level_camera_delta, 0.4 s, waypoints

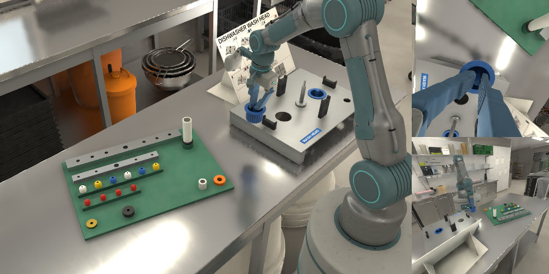R 173 859 1204, -5 100 4, -70 -7 72, 12. Base. Camera 1041, 0 64 77, 100 -1 0

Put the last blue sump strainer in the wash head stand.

R633506602501500499488
